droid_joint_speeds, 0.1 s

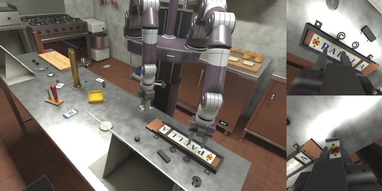R joints -36 38 50 82 0 11 81, 334 10 74, -2 -1 -100, -70 -71 2, 36. L joints 15 50 41 62 1 27 -15, 479 305 77, 0 -1 -100, 2 -100 1, 43. Torso joints 918. Base. Camera 1039 241 639, -79 -27 -55, -37 93 6

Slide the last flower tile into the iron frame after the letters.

[-0.16, 0.49, -0.36, -0.58, 0.05, 0.46, -0.87, 0.68, 0.00, 0.01, 0.00, -0.01, 0.00, 0.00, 0.00, 0.54, 0.000, 0.000, 0.000, 0.00]
